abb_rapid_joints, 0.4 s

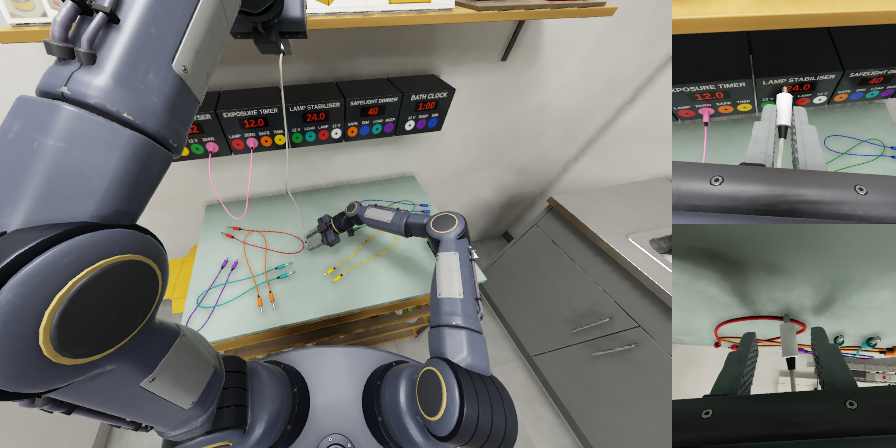R joints 12 83 41 64 -10 46 78, 556 104 30, -13 80 -59, -95 -26 -14, 43. L joints -73 26 -61 53 -10 65 15, 555 98 638, 82 0 -57, 0 -100 0, 12. Torso joints 572. Base. Head 0 50. Camera 51 0 741, 64 0 -77, 0 -100 0
T_ROB_R: MoveAbsJ [11.7,83.4,40.7,64.0,-10.2,46.1,77.7], vmax, fine, tool0;
T_ROB_R: g_MoveTo 43.1;
T_ROB_L: MoveAbsJ [-72.7,26.3,-60.6,52.7,-10.4,65.0,15.3], vmax, fine, tool0;
T_ROB_L: g_MoveTo 11.6;
Set_torso [571.8];
Set_base [0.0,0.0,0.0];
Set_head [0.0,49.9];

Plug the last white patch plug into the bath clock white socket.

T_ROB_R: MoveAbsJ [11.0,83.9,40.5,64.1,-10.1,45.1,78.0], vmax, fine, tool0;
T_ROB_L: MoveAbsJ [-73.0,26.9,-62.1,52.2,-8.9,65.2,14.5], vmax, fine, tool0;
T_ROB_L: g_MoveTo 0.2;
Set_torso [570.4];
Set_base [0.0,0.2,0.0];
